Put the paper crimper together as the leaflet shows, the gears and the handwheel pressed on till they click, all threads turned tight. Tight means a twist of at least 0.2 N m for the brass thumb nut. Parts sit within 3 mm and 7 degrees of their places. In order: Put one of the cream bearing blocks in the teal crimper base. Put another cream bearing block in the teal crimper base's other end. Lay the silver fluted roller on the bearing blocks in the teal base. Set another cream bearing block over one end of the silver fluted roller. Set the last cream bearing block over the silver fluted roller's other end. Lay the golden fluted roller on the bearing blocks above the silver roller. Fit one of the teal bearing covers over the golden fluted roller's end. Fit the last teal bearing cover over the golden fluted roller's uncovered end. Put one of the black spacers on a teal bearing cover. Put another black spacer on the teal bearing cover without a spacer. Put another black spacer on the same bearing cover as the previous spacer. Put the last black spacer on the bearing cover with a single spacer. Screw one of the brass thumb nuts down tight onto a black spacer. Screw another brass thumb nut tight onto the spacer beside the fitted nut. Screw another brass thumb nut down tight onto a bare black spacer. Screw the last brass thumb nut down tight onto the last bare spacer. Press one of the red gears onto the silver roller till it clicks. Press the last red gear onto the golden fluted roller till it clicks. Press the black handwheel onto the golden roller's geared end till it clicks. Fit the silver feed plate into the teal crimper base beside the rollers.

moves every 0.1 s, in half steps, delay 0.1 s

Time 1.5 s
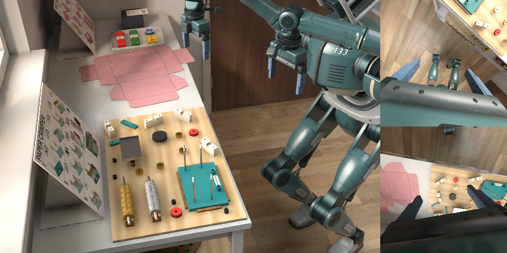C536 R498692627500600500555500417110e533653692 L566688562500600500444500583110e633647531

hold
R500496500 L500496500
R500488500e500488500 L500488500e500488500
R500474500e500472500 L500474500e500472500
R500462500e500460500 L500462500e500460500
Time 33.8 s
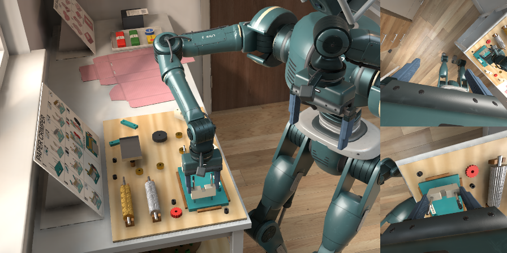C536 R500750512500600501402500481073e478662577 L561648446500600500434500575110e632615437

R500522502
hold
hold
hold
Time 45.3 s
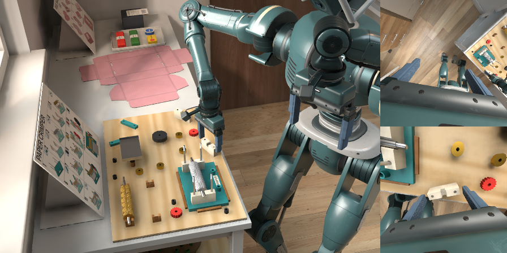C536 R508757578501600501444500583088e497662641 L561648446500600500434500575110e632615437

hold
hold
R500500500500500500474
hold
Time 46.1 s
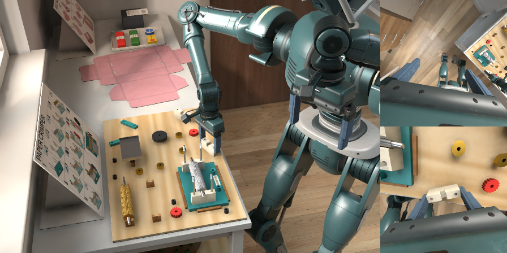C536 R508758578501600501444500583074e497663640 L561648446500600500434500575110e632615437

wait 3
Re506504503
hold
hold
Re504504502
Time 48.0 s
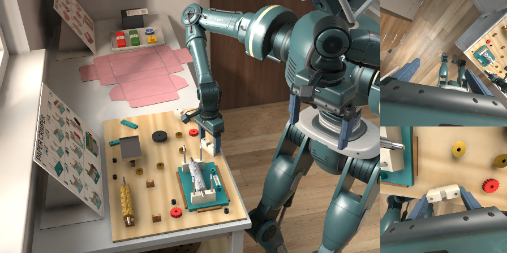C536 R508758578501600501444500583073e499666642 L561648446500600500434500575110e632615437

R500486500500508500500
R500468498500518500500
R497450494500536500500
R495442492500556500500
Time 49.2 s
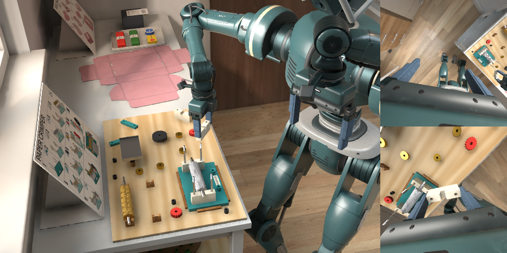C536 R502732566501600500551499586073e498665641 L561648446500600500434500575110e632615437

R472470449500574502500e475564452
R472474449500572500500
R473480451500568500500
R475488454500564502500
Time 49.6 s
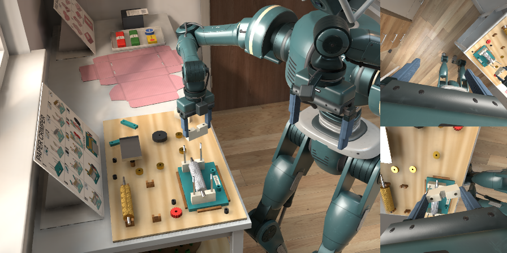C536 R497726556501600500588499548073e494678632 L561648446500600500434500575110e632615437

R482498462500548502500e493556450
R487508475500528502500e512572461
R495512490500514500500e520562476
hold
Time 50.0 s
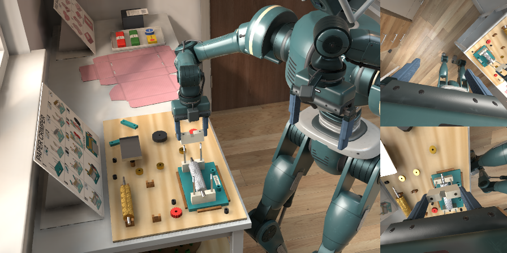C536 R493726549500600500598500520073e492690622 L561648446500600500434500575110e632615437

hold
hold
hold
R500502498
R502506498
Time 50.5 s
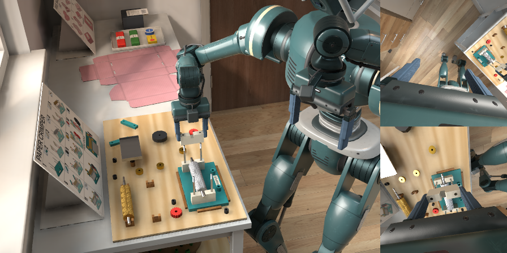C536 R493726549500600500598500519073e494694621 L561648446500600500434500575110e632615437

R502510498
R502512500
R500512500
R500512500
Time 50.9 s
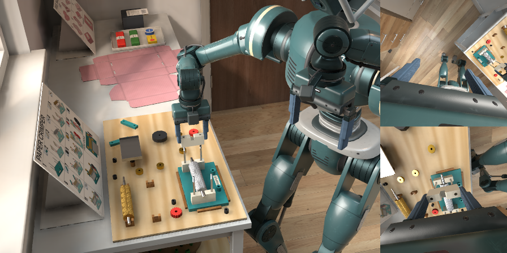C536 R494729549500600500598500519073e494695621 L561648446500600500434500575110e632615437

R500512500
R500512500
R500512500
R500510500
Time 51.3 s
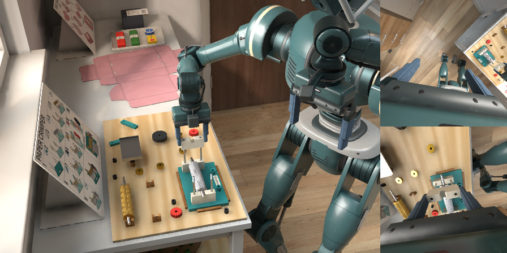C536 R494731549500600500598500519073e495695621 L561648446500600500434500575110e632615437

R500510500
R500512500
R500510500
hold
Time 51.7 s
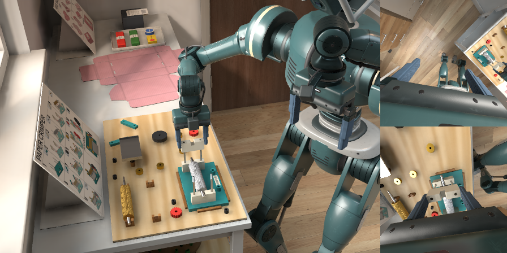C536 R494734549500600500598500519073e496696622 L561648446500600500434500575110e632615437

hold
R500504500
R500530500
R500556500
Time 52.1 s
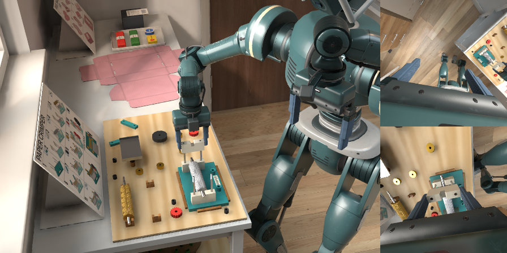C536 R493735549500600500598500519073e496696622 L561648446500600500434500575110e632615437

R500558502
R500544500
R500524500
hold
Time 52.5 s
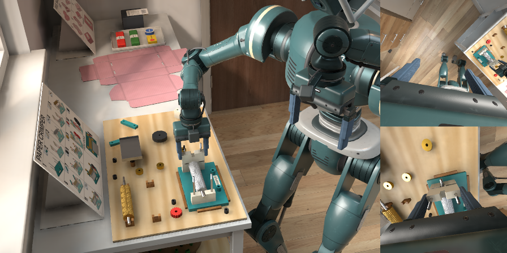C536 R494745549500600500598500519073e498699623 L561648446500600500434500575110e632615437

hold
hold
R500500500500500500512
hold
hold
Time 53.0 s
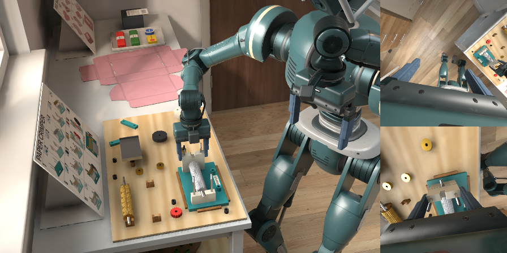C536 R493746549500600500598500519078e499699623 L561648446500600500434500575110e632615437

hold
hold
hold
R500474500
R500446504500496500503
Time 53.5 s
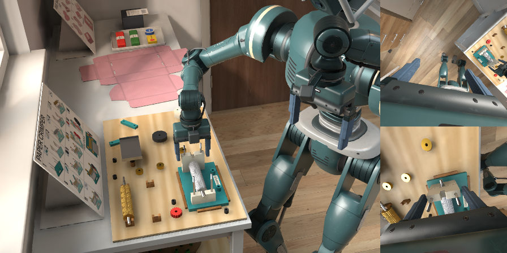C536 R494746549500600500598500519085e499699623 L561648446500600500434500575110e632615437

R497436526500484500500
R495444553500466500500
R494462575500448498500
R491480587500434498500
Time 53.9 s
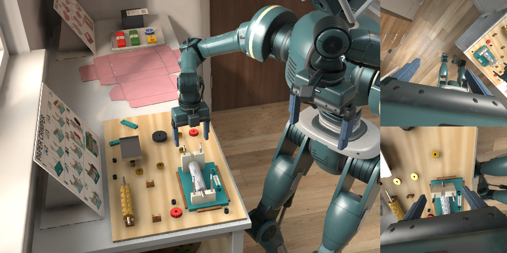C536 R493733556500600500593500536088e497690629 L561648446500600500434500575110e632615437

R491490587500432500500
R492492581500434500500e521304548
R492492579500434500500e530310519
R489492590500428500500
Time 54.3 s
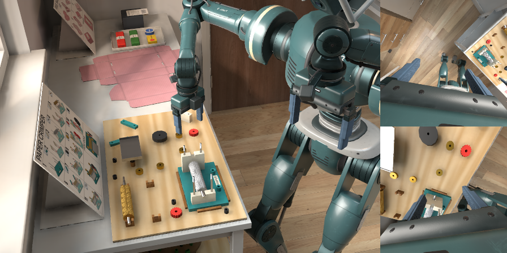C536 R491731574501600500566500575088e500656644 L561648446500600500434500575110e632615437

R490496600500422500500
R489496602500420500500
R487500602500420500500
R487504602500420500500
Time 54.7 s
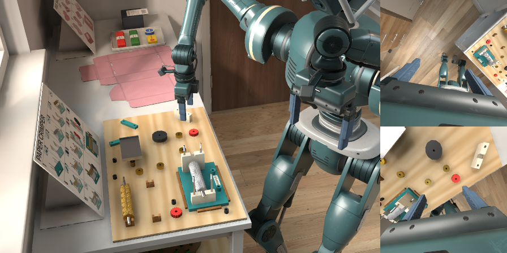C536 R488730595501600500516500599088e511626644 L561648446500600500434500575110e632615437

R488510598500420500500e532462497
R490518598500418500500
R490530594502420500500
R491546585502420500500
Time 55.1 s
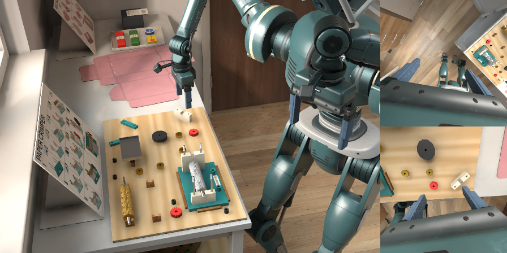C536 R486732613501600500466500594088e518617644 L561648446500600500434500575110e632615437

R493558569500426500500
R494558543500444500500
R496548521502464500500
R499530508502482500500
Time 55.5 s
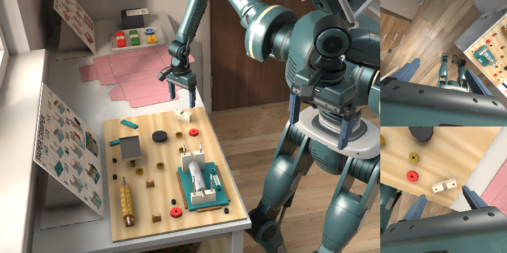C536 R484745628501600500423500563088e517624647 L561648446500600500434500575110e632615437

R500514504
hold
R500502500
hold
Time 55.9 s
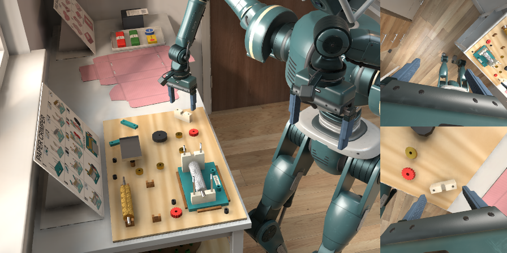C536 R484748629501600501420500559088e515627647 L561648446500600500434500575110e632615437

hold
R500520500
R500540498
R502548498
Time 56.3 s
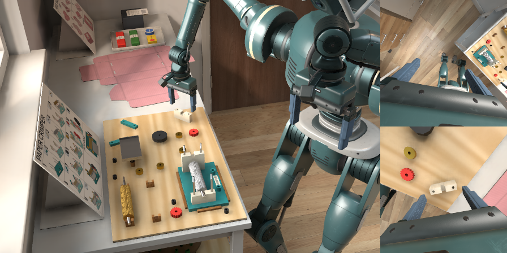C536 R484751629501600501420500559088e514628647 L561648446500600500434500575110e632615437

R500540500
R500524502
R500510500
hold
